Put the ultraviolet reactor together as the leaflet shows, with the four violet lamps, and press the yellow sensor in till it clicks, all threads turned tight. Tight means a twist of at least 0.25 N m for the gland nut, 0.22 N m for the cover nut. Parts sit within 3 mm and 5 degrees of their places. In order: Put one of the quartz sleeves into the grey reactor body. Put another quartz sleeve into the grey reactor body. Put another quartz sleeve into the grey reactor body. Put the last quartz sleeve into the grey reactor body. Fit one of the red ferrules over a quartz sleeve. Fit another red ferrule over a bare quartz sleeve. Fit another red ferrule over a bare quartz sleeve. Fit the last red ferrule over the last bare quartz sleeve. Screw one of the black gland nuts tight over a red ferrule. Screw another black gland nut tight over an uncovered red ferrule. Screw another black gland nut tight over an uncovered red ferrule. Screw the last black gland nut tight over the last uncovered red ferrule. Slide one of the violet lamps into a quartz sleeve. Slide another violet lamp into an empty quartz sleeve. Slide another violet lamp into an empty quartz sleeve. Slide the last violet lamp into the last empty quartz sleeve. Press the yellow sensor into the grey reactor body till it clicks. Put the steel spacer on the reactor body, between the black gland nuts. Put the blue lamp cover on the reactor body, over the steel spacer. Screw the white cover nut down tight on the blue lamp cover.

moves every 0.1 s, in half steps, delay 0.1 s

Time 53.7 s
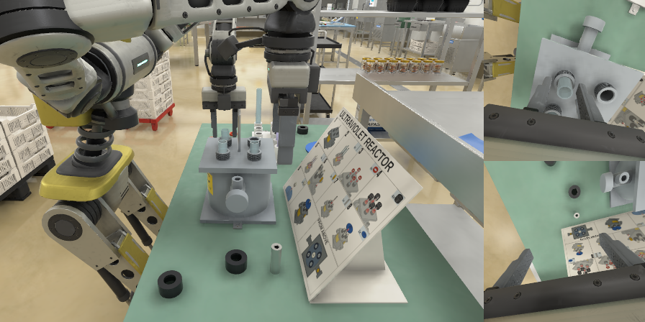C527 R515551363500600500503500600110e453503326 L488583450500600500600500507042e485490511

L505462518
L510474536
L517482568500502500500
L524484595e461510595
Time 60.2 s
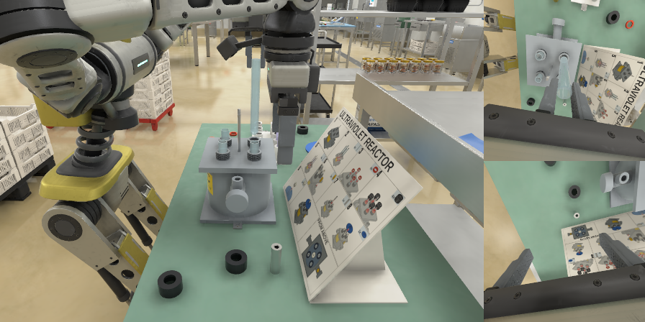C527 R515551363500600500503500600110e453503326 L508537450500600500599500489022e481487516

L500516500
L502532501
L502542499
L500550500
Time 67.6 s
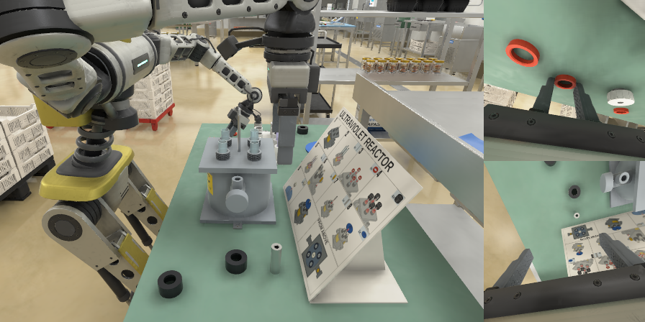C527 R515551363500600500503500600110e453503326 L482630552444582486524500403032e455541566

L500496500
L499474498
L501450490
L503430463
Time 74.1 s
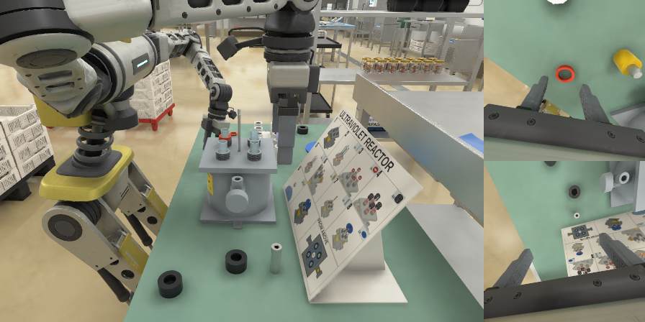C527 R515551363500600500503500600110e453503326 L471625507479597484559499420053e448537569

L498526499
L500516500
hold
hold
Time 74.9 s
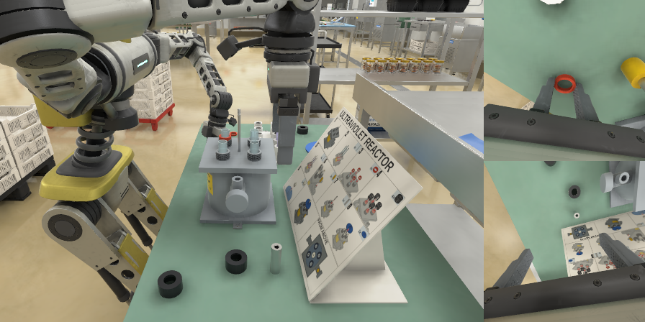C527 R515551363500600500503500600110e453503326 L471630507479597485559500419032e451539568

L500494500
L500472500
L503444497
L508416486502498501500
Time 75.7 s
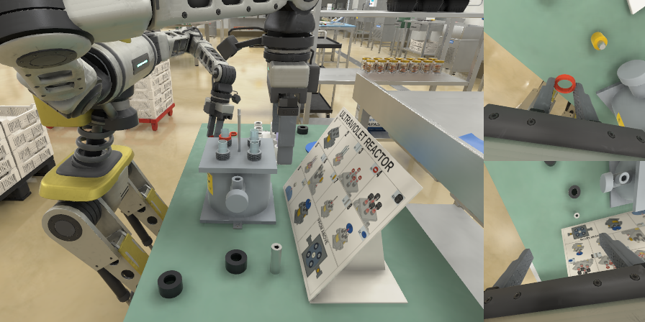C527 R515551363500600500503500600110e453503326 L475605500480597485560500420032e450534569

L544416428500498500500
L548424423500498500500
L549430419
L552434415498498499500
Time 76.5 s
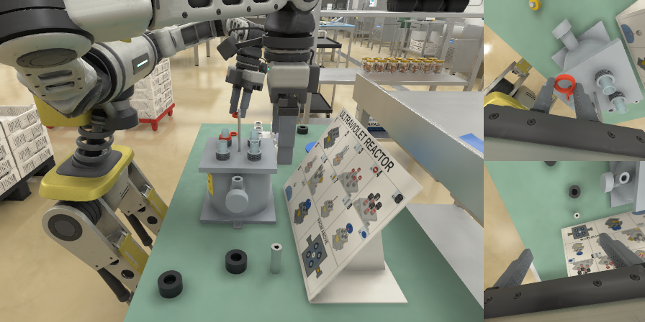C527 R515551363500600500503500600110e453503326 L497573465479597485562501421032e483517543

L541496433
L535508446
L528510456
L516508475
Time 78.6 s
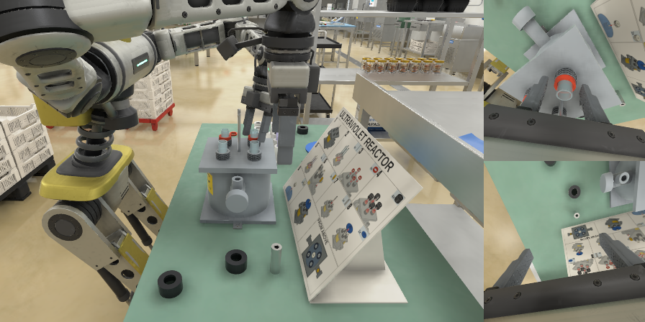C527 R515551363500600500503500600110e453503326 L507585449480597484562500422053e494521525

L500486500
L500460500
L500450506
L496458520
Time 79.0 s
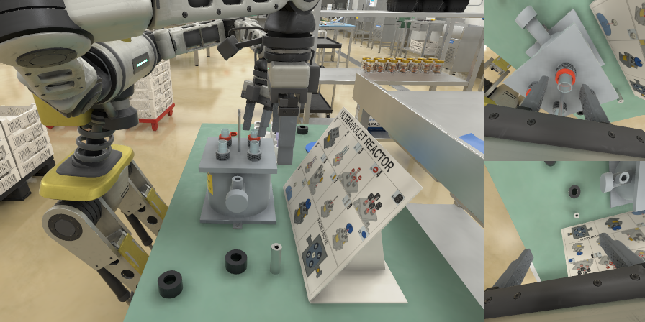C527 R515551363500600500503500600110e453503326 L507581449480597484562500422053e494519525

L493472546
L489480580
L485492606e447500587
L484506618e435508591
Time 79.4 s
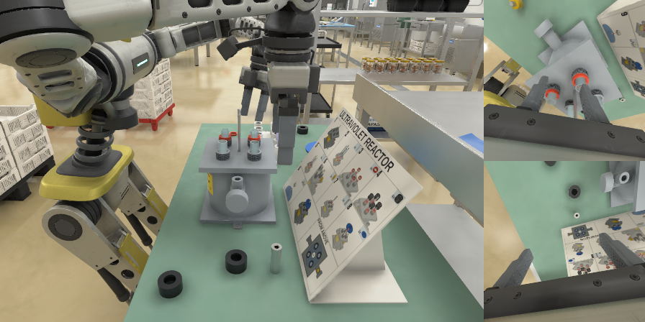C527 R515551363500600500503500600110e453503326 L505573462480597484562500422053e489517535

L483520620502502501500e430522590
L482532622e426530580
L481542620e420534574
L482546618500502500500e417532563
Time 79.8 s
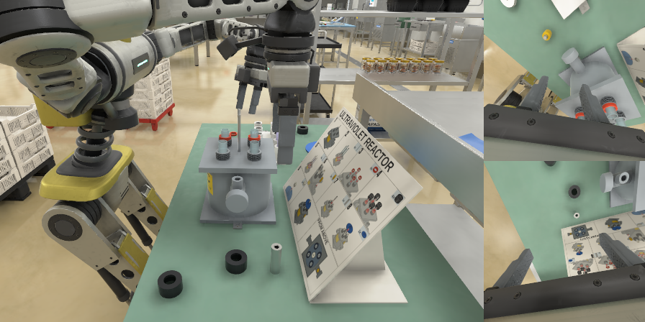C527 R515551363500600500503500600110e453503326 L502578489480597484562500421053e473521555

L484548616
L484550616502502501500
L482554616
L485554614502502501500
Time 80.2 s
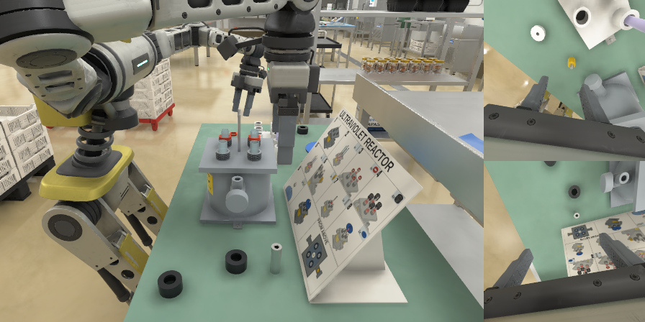C527 R515551363500600500503500600110e453503326 L498589515480597484561500421053e454529567

L485554612
L483556612
L483560612500502500500
L484560610
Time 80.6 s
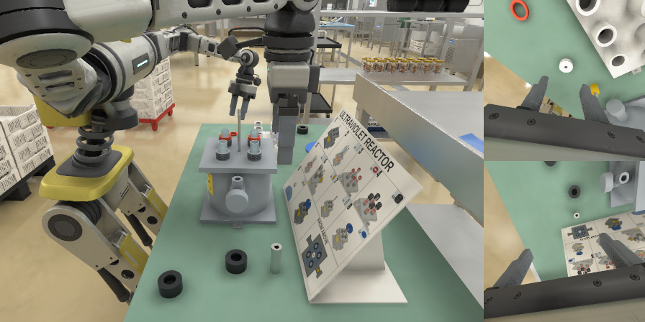C527 R515551363500600500503500600110e453503326 L494602540479597484560500420053e440534571

L485564608
L486568602
L489564585502502499500
L494554555
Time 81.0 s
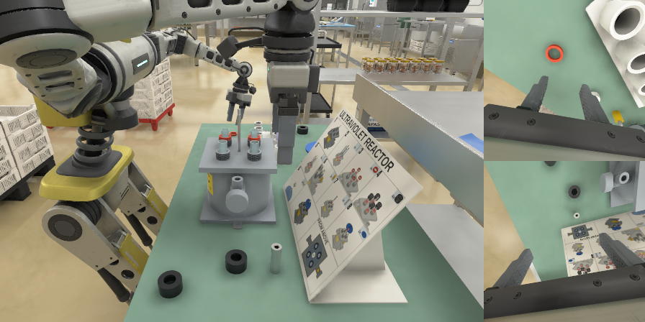C527 R515551363500600500503500600110e453503326 L491615561479596484560499420053e435535572

L496538528
L499516510
hold
hold
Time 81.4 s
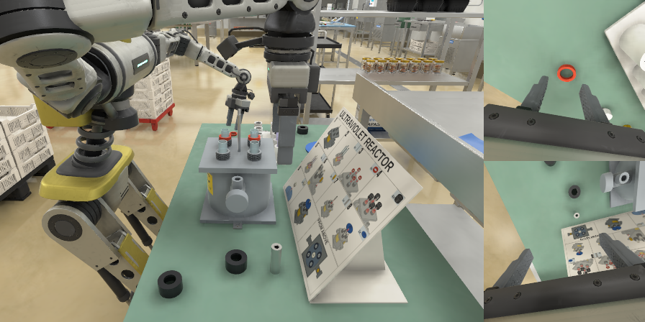C527 R515551363500600500503500600110e453503326 L489623569479597485559500419053e437536572

hold
hold
L501516498
L501532498
L501536498499500502500
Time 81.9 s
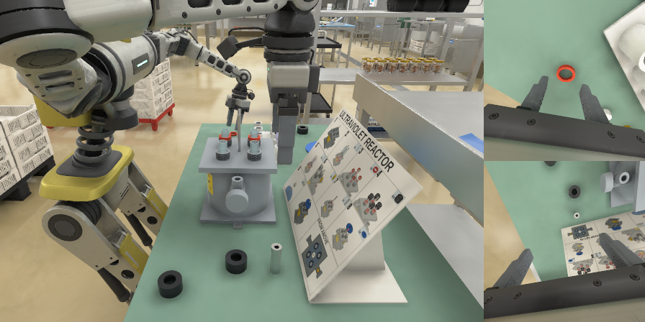C527 R515551363500600500503500600110e453503326 L490623569480597485559500419053e438537572

L500528500e520502497
L500516500e511496499
hold
hold
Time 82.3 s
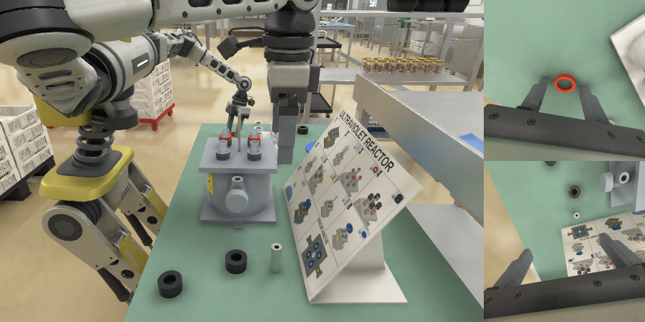C527 R515551363500600500503500600110e453503326 L490630568479597485559500419053e442537571

hold
L500500500500500500460
L500500500500500500460
L500500500500500500460
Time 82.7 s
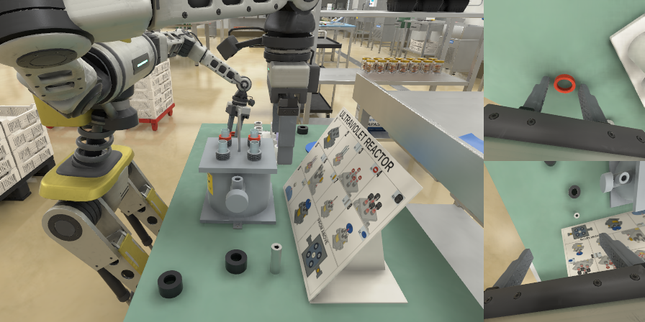C527 R515551363500600500503500600110e453503326 L490630568479597485559500419034e442537571

L500500500500500500490
L500496500500500500490
L501470498500496500490
L502440494500488500500
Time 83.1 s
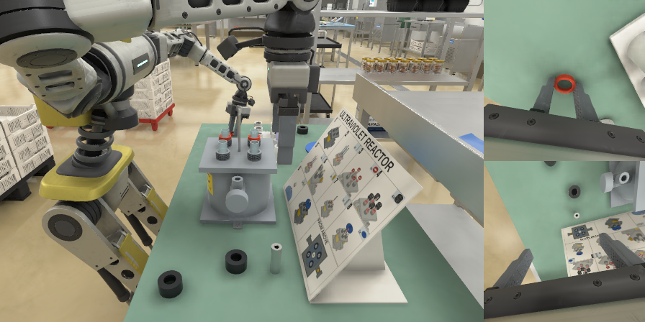C527 R515551363500600500503500600110e453503326 L490629568479597485559500420032e441537571

L508412481500474500500
L517398465500458500500
L527402443499446502500
L537414423499438502500
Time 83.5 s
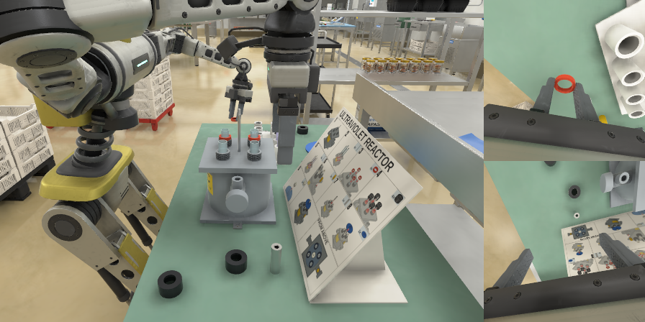C527 R515551363500600500503500600110e453503326 L492610563484597481577500436032e433535572

L543430406500432500500
L542444396498428499500
L533448391498424499500
L522448390498420499500
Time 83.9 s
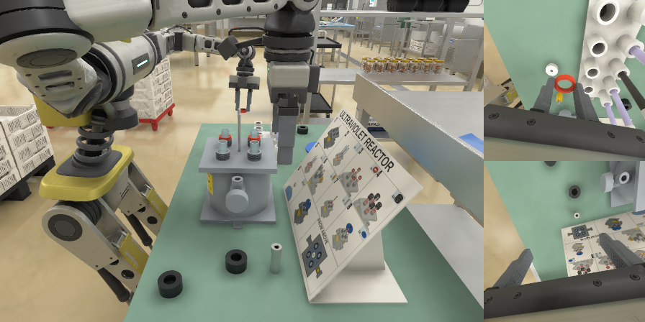C527 R515551363500600500503500600110e453503326 L501595542496597475599500484032e433534572

L512448391498420499500
L504448395498422499500
L500450396498424501500
L495450396498426501500e554474487
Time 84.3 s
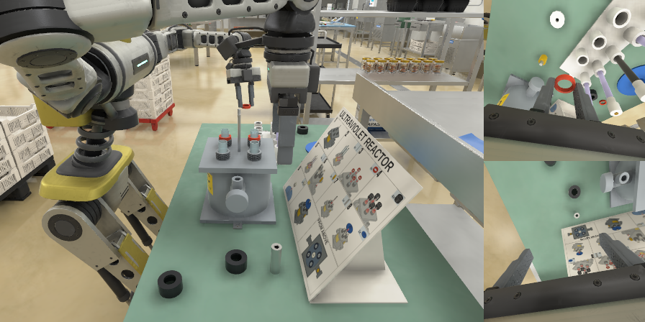C527 R515551363500600500503500600110e453503326 L503583518511597477591499542032e437533572

L492450395500430500500e573460478
L488450394500434500500e587448467
L483448395498440501500
L481448394498446501500
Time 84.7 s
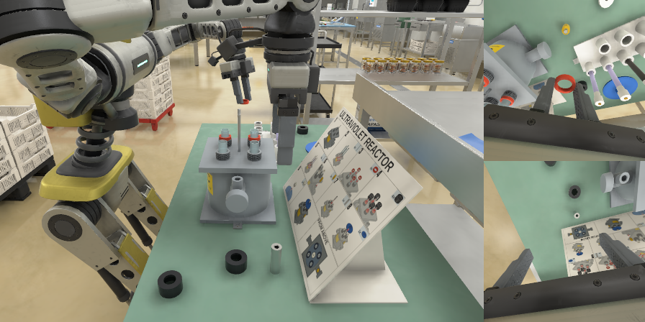C527 R515551363500600500503500600110e453503326 L501572494521597486559499581032e453525567

L480450392500462500500
L481450390500478500500
L479454387498490501500
L477460387498496501500e559438394
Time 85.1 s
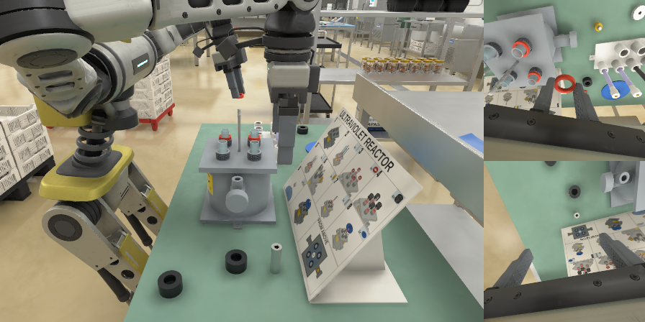C527 R515551363500600500503500600110e453503326 L497561470524597491537499593032e474510550

L476470384e549442385
L475482382e540454380
L478502391
L482522407
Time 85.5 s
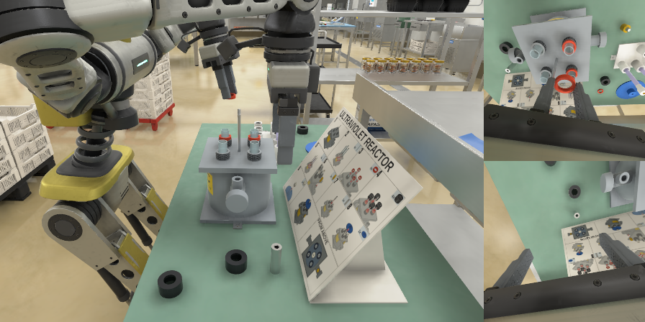C527 R515551363500600500503500600110e453503326 L492555445524597491536499593032e486497524

L486546429
L490568449
L496570470
L498560487
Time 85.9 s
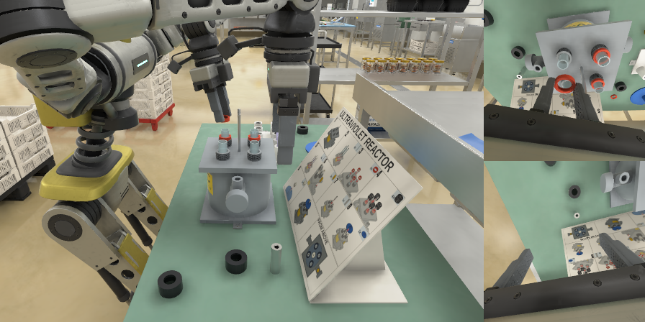C527 R515551363500600500503500600110e453503326 L489567430524597491536500593032e491498505

L499538498
hold
hold
hold
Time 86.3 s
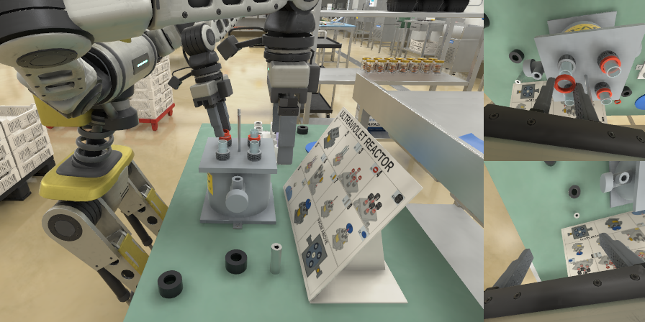C527 R515551363500600500503500600110e453503326 L489573429524597491536500593032e493502502

L499520502
L499538502
L500540500
L500532500
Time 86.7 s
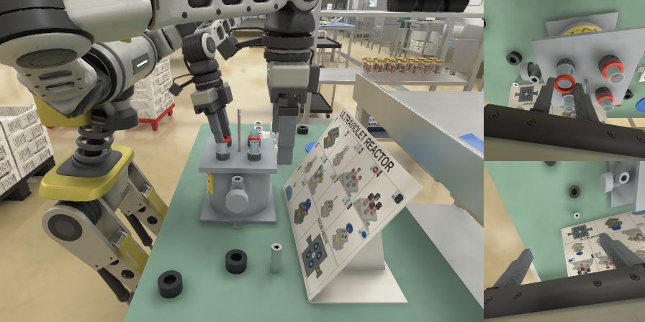C527 R515551363500600500503500600110e453503326 L489578430524597491536500593032e494504501

L499530502
L498526499
L498516499
L500504500
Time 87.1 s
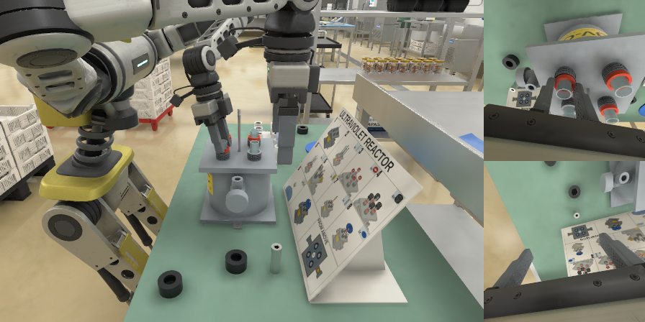C527 R515551363500600500503500600110e453503326 L488584430524597491536500593032e496507500

hold
hold
L500502500500500500521
hold
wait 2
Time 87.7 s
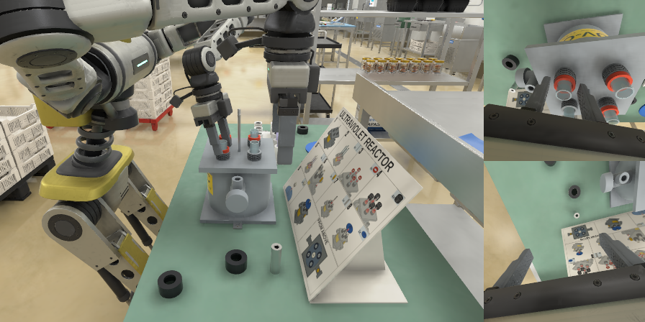C527 R515551363500600500503500600110e453503326 L488585430524597491536500593053e496507500

L502484501
L502462501e489474507
L500454506
L501462517501498498500
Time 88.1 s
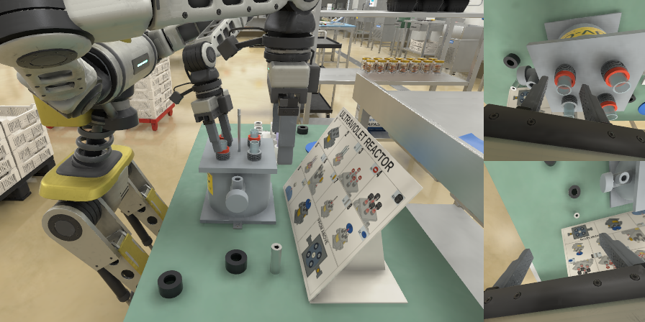C527 R515551363500600500503500600110e453503326 L489581430524597491536500593053e495505501

L504472543499492496500
L508480578498486493500
L510486601497480491500
L513492610497474489500
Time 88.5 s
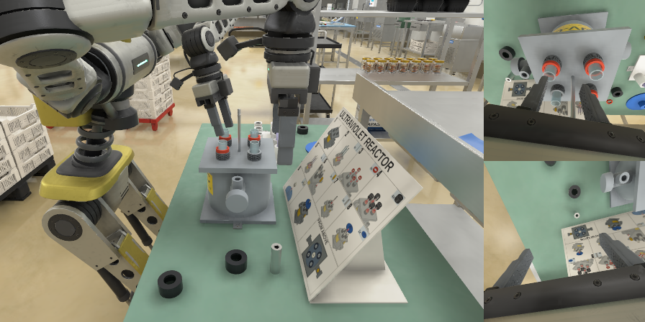C527 R515551363500600500503500600110e453503326 L489574439528596491531500595053e492501511

L524500607499472489500
L539510599500472487500e461512589
L560522587500470485500e469520570
L582532575501466484500e483532549
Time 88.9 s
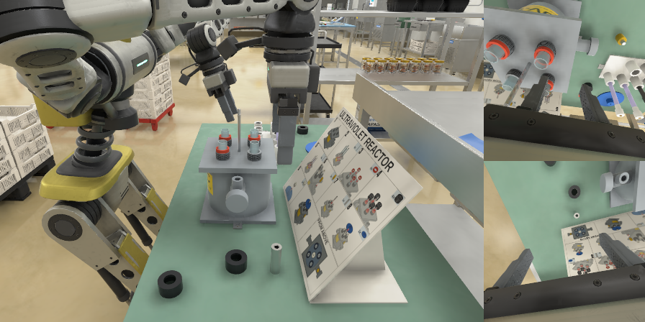C527 R515551363500600500503500600110e453503326 L494573460536593495514500599053e484502534

L598542563501464484500e498536527
L606546550503464484500e513534504
L609548539505468485500e525534487
L610552531505470485500e533536474
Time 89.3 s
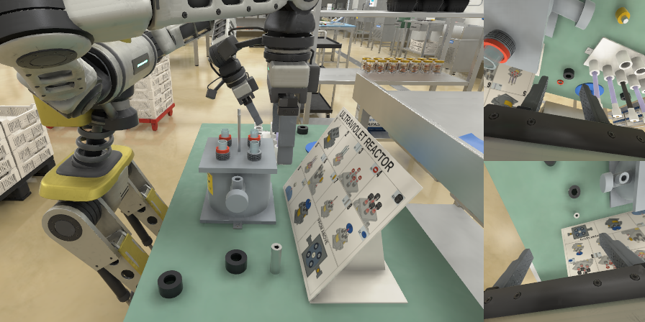C527 R515551363500600500503500600110e453503326 L515582477548588507485500599053e482510541

L612554525504474487500e535538467
L611554519503480490500e532534462
L609554514502488492500
L608554509
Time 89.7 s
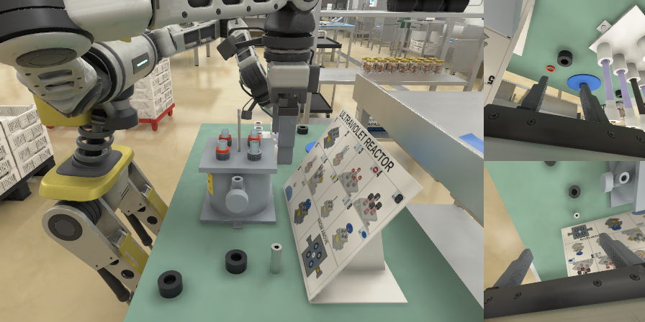C527 R515551363500600500503500600110e453503326 L536592483552583519467499594053e489517534

L608558509
L608562509e526550454
L604564508e524552447
L598566506
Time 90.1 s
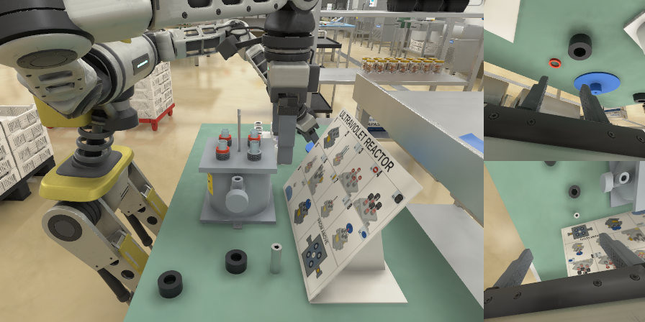C527 R515551363500600500503500600110e453503326 L563607486553582521463499593053e495528525

L580564503
L552554501
L528536498
L512516495
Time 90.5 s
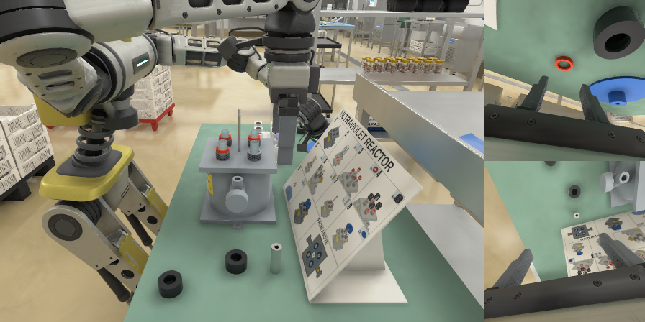C527 R515551363500600500503500600110e453503326 L579619488553582522463499593053e499541514

hold
hold
hold
L500500500
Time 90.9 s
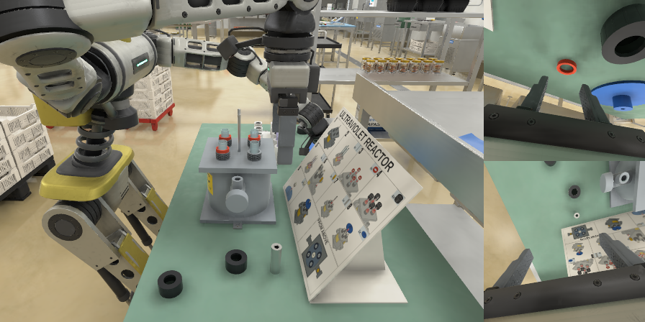C527 R515551363500600500503500600110e453503326 L581622488554582521464500593053e499543512

L500502500
L500516500
L501530498
L501534498
L501528498
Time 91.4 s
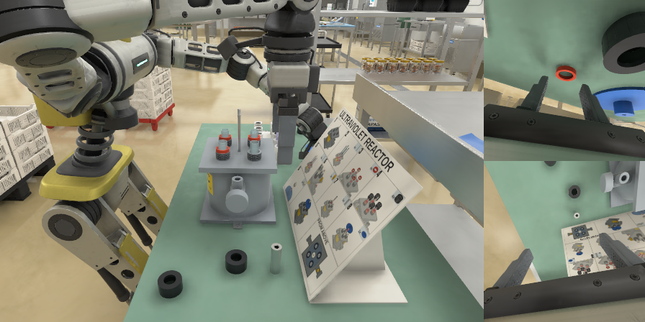C527 R515551363500600500503500600110e453503326 L581627488554582521464500593053e499545510

L500516500
L500506500
hold
hold
L500500500500500500460
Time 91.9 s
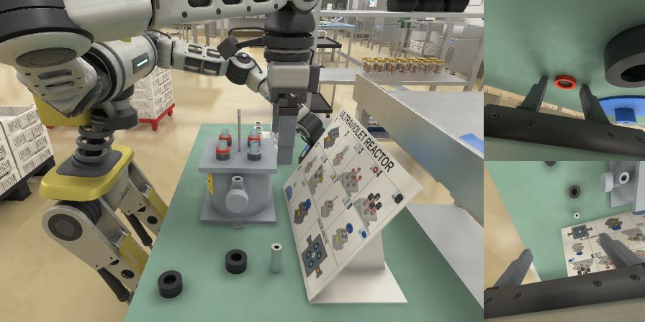C527 R515551363500600500503500600110e453503326 L581630488554582521464500593053e498549509

L500500500500500500460
L500500500500500500461
hold
L500494500
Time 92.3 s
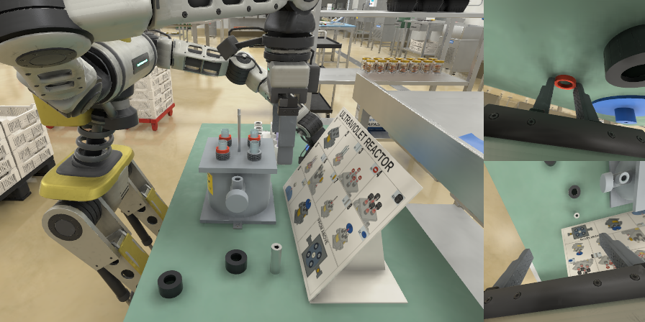C527 R515551363500600500503500600110e453503326 L581630488554582521464500593032e498549509

L498470499
L492440500
L471414500
Re500502500 L448402499499500502500e491414560
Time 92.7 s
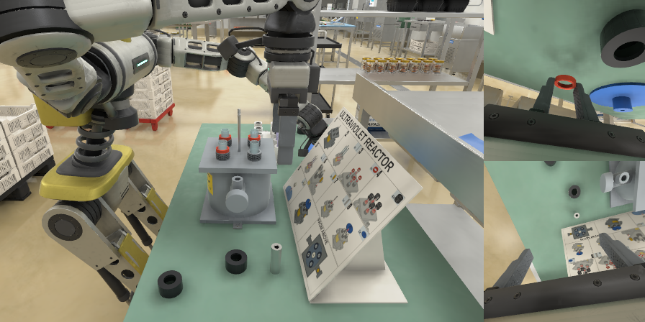C527 R515551363500600500503500600110e453503326 L579621487554582521464500593032e499543512

L432402498e482410559
L418408494
L413414483
L412420467499498502500
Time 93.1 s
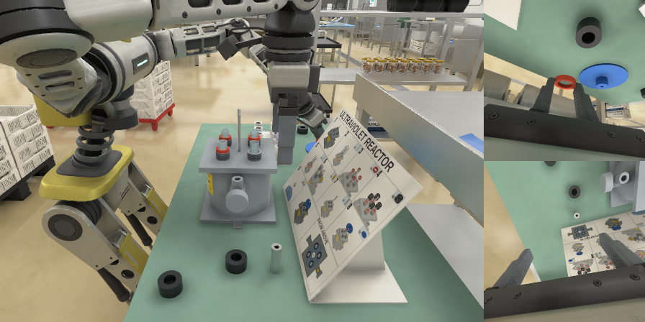C527 R515551363500600500503500600110e453503326 L564599486554582520464500593032e495525525

L414424452499494502500
L418430438502490501500
L422434427502488501500e505454454
L423438421499486502500e507456442
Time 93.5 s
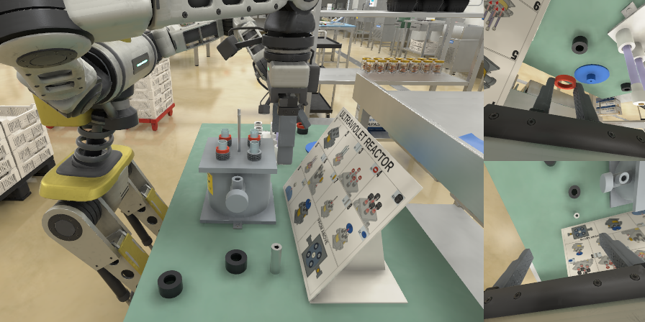C527 R515551363500600500503500600110e453503326 L545583475553582523460500592032e492514527

L425442417499484502500e507460427
L428446414500484500500e506464416
L429450410500484500500
L430454406499484502500
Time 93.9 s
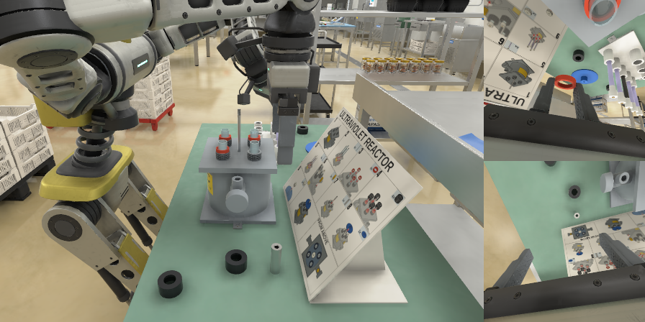C527 R515551363500600500503500600110e453503326 L529570456550582529450501586032e494505512

L430466406499484502500
L431480410500486500500
L444502427500490500500
L459522448500494500500
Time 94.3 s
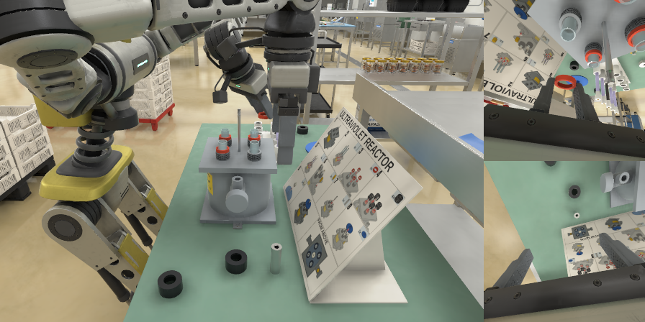C527 R515551363500600500503500600110e453503326 L515564438546582534441500581032e493501490

L476540470500496500500
L490544485500496500500
L498528493
L498510499
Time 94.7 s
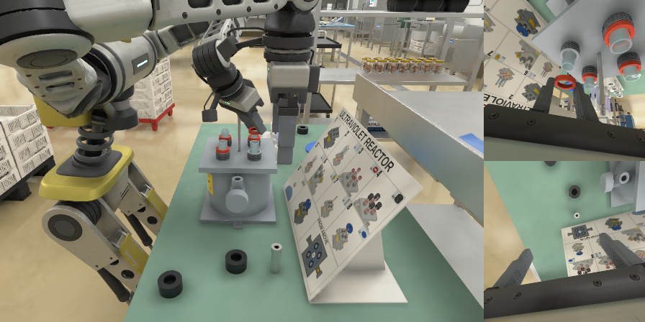C527 R515551363500600500503500600110e453503326 L509572430545582536437500578032e492505479

hold
hold
L500520500
L500538500
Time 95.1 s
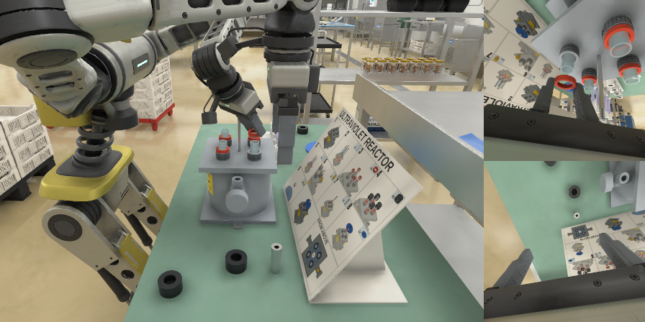C527 R515551363500600500503500600110e453503326 L509572430545582536437500578032e493506479

L500540500
L500534500
L500530500
L500526500
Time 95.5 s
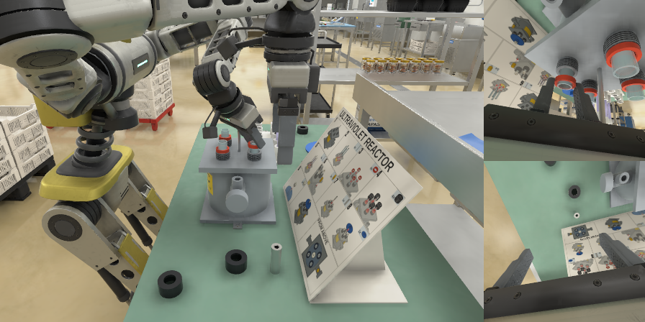C527 R515551363500600500503500600110e453503326 L509580430545582536437500578032e494510478

L500516500
hold
hold
R500500500500500500460 L500500500499500502512
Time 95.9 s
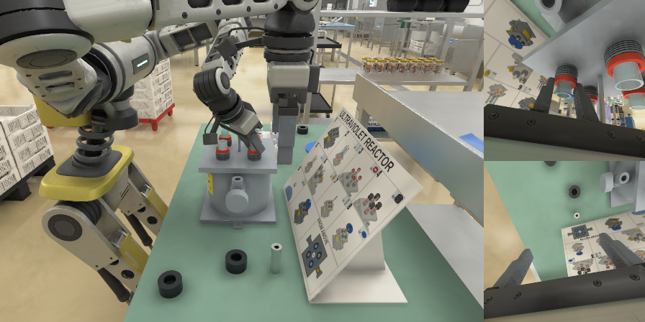C527 R515551363500600500503500600110e453503326 L509584430545582536437500578032e494512477

R500500500500500500460
R500500500500500500468
hold
R499502502 L500496500
